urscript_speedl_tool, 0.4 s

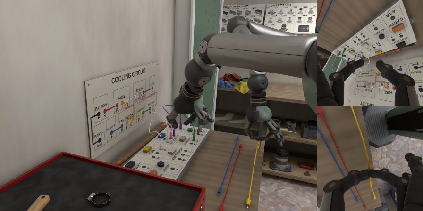R 411 434 933, 11 98 -15, 85 -17 -50, 0, tips 0 -9 129, 23 77 145, 0 5 132, -23 77 145. L 79 308 800, -12 83 54, -93 9 -36, 23, tips 0 21 145, 23 -102 130, 0 -20 147, -23 -102 129. Base. Camera 544, 0 29 96, 100 -1 0

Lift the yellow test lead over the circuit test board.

speedl(in_tool([-0.071, 0.048, -0.205, -0.29, -0.34, 0.48]), a=5) # right
rq_move(255) # right
set_thumb([0.000, 0.000, 0.000]) # right
set_index([0.000, 0.000, 0.000]) # right
set_middle([0.000, 0.000, 0.000]) # right
set_ring([0.000, 0.000, 0.000]) # right
speedl(in_tool([0.000, 0.000, 0.000, 0.00, 0.00, 0.00]), a=5) # left
rq_move(208) # left
set_thumb([0.000, 0.000, 0.000]) # left
set_index([0.000, 0.000, 0.000]) # left
set_middle([0.000, 0.000, 0.000]) # left
set_ring([0.000, 0.000, 0.000]) # left
set_base([0.000, 0.000, 0.000])
